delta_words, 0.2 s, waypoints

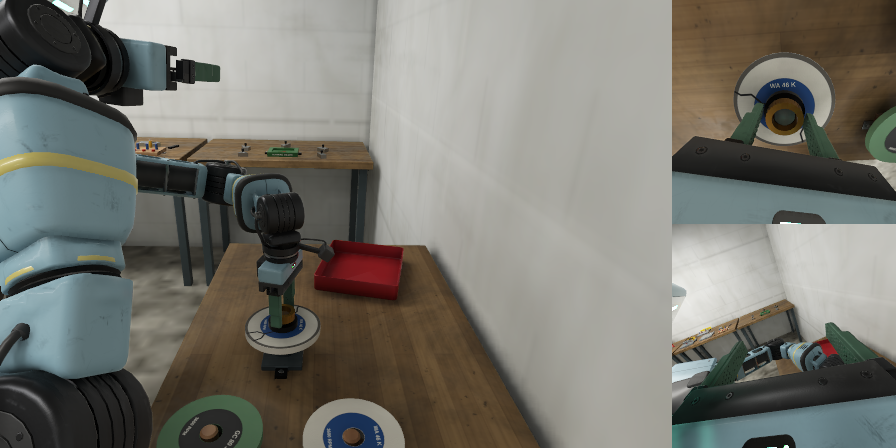R -218 18 583, 20 7 98, 97 8 -21, 110. L -92 469 700, 0 100 0, -25 0 -97, 56. Camera 572, 1 37 93, 100 -3 0

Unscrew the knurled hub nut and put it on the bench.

R right 0 tipaway 0 L right 0 cw 29
